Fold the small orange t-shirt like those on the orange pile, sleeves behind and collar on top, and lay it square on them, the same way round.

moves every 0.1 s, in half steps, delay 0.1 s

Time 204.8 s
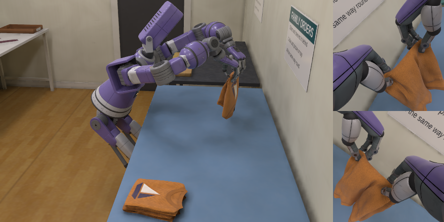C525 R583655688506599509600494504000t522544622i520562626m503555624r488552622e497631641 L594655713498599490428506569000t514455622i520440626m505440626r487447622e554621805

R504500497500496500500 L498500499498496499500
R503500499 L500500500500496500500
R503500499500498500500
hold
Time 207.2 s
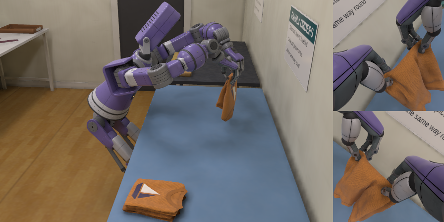C525 R581655681506599509600493507000t522544622i520562626m503555624r488552622e494632633 L590655706499599489425506566000t514455622i520440626m505440626r487447622e549621798

B498479502
B498477502
B497476503
B497475503
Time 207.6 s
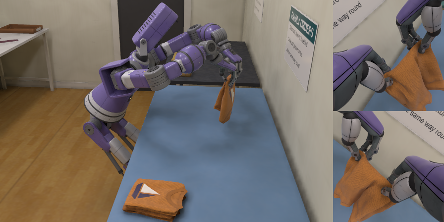C525 R577655674506599509599493508000t522544622i520562626m503555624r488552622e491632625 L587655700499599489424506565000t514455622i520440626m505440626r487447622e545621790

B497474503
B497473503
B497471504
B497470504
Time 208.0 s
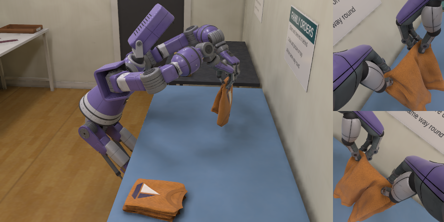C525 R573655665506599509599493509000t522545622i520562626m503555624r488552622e487632616 L582655691499599489424506564000t514455622i520440626m505440626r487447622e539621781

B496468504
B496467504
B496465504
B496465504
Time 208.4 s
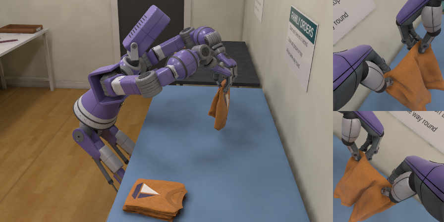C525 R567655654506599509599493510000t522545622i520562626m503555624r488552622e483632604 L576655680499599489423506563000t514455622i520440626m505440626r487447622e533621770

B496464504
B496463504
B496462504
B496462505
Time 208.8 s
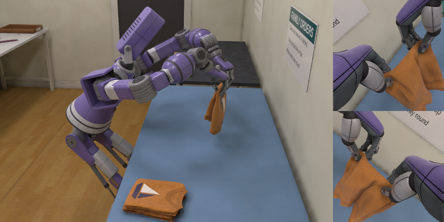C525 R562655641506599509599493511000t522545622i520562626m503555624r488552622e478632591 L570655667499599489422506562000t514455622i520440626m505440626r487447622e526621758

B496461505
B496460505
B496460504
B495459505
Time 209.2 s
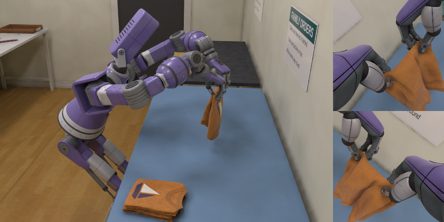C525 R557655630505599509599493513000t522545622i520562626m503555624r488552622e472632576 L565655656499599489421506562000t514455622i520440626m505440626r487447622e518621744

B495458505
B496458505
B496458505
B496459505
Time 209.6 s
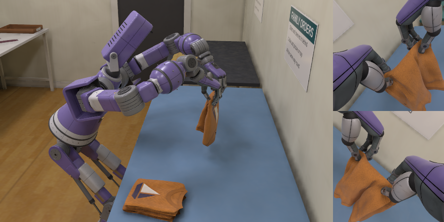C525 R550655614505599509599493514000t522545622i520562626m503555624r488552622e467632560 L558655640500599489420506560000t514455622i520440626m505440626r487447622e510621729

B495458505
B495458505
B495458505
B496458505
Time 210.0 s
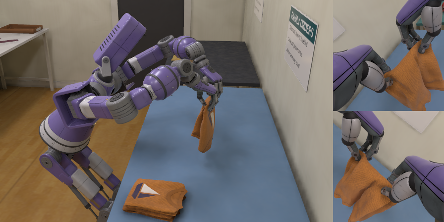C525 R544655599505599509599493516000t522545622i520562626m503555624r488552622e462632545 L551655625500599489420506559000t514455622i520440626m505440626r487447622e503621714

R500500500 B496458505
B495459505
B495459505
B496460504
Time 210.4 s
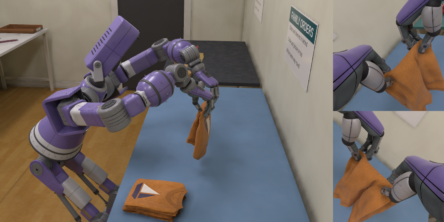C525 R538655584505599509598493517000t522545622i520562626m503555624r488552622e457632529 L545655611500599489419506558000t514455622i520440626m505440626r487447622e495621698

B496461504
B496460505
B496462505
B496462505
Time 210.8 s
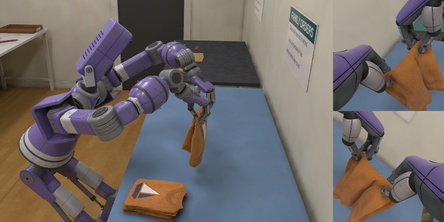C525 R533655570505599510598493519000t522545622i520562626m503555624r488552622e452632514 L540655597500599489418506557000t514455622i520440626m505440626r487447622e489621684

B496463504
B496465504
B496465504
B496466504
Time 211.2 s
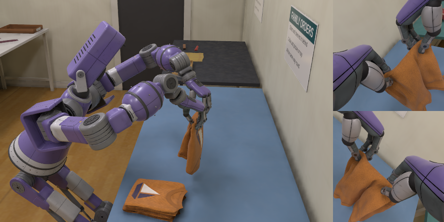C525 R528655557505599510598493520000t522545622i520562626m503555624r488552622e449632500 L535655584500599489417506556000t514455622i520440626m505440626r487447622e482621670

B496467504
B496468504
B497470503
B497471503
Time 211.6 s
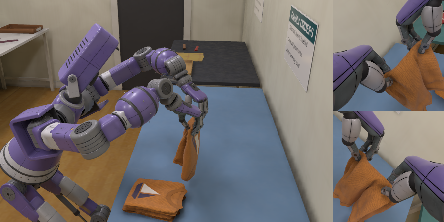C525 R524655545505599510598493521000t522545622i520562626m503555624r488552622e445632487 L530655572500599489416506555000t514455622i520440626m505440626r487446622e477621658

B497472503
B497474503
B497475503
B497476503
